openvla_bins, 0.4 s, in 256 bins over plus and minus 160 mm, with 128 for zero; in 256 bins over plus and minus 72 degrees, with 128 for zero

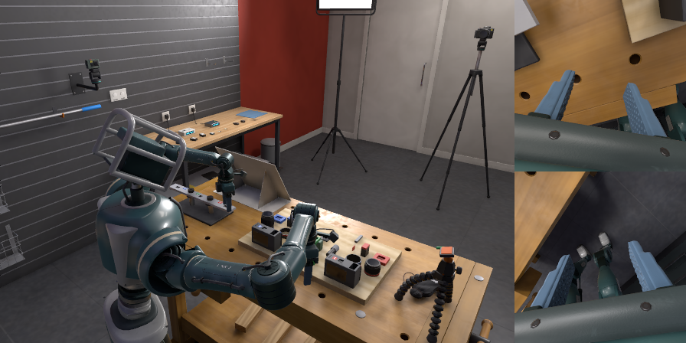R 140 311 1136, 1 92 40, 23 39 -89, 64. L -132 149 1631, 0 91 41, 31 39 -87, 58. Base. Camera 969, -1 -92 -40

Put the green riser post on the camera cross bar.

128 128 128 128 128 128 149 172 146 68 128 117 123 134 128 128 128
